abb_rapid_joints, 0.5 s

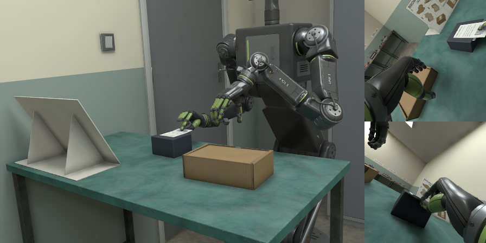R joints -30 7 -5 117 14 13 -9, 407 -183 80, 88 9 -46, 46 2 89, 0, tips 16 40 124, 18 53 126, 6 43 71, -10 40 63, -21 39 57. L joints 30 22 -33 127 25 -96 22, 437 81 152, 8 -1 -100, -90 44 -8, 75, tips 15 -2 125, 21 -91 126, 4 -92 125, -12 -92 122, -28 -93 107. Torso joints 423. Base. Camera 1404 885 399, -67 -72 -19, -72 69 -6
T_ROB_R: MoveAbsJ [-29.9,6.9,-5.0,116.6,13.6,13.4,-8.9], vmax, fine, tool0;
T_ROB_R: g_MoveTo 0.0;
T_ROB_R: Set_thumb [16.0,40.0,123.8];
T_ROB_R: Set_index [18.2,52.7,126.1];
T_ROB_R: Set_middle [6.1,43.4,70.8];
T_ROB_R: Set_ring [-9.6,40.2,63.0];
T_ROB_R: Set_little [-20.7,39.0,56.9];
T_ROB_L: MoveAbsJ [30.4,21.8,-33.4,126.5,25.4,-96.0,22.5], vmax, fine, tool0;
T_ROB_L: g_MoveTo 75.2;
T_ROB_L: Set_thumb [14.6,-1.6,124.8];
T_ROB_L: Set_index [20.8,-91.4,125.7];
T_ROB_L: Set_middle [3.9,-92.2,125.1];
T_ROB_L: Set_ring [-12.4,-92.2,121.8];
T_ROB_L: Set_little [-27.7,-93.4,107.4];
Set_torso [422.6];
Set_base [0.0,0.0,0.0];

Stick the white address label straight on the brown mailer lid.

T_ROB_R: MoveAbsJ [-29.3,6.3,-4.6,118.7,13.5,10.2,-9.2], vmax, fine, tool0;
T_ROB_R: Set_thumb [16.3,49.3,120.3];
T_ROB_R: Set_index [19.2,39.7,121.1];
T_ROB_R: Set_middle [6.1,43.5,64.9];
T_ROB_R: Set_ring [-9.5,40.7,57.7];
T_ROB_R: Set_little [-20.7,39.7,52.9];
T_ROB_L: Set_thumb [14.7,-1.7,124.9];
T_ROB_L: Set_index [20.9,-90.8,125.7];
T_ROB_L: Set_middle [3.9,-92.3,125.5];
T_ROB_L: Set_ring [-12.4,-92.3,121.8];
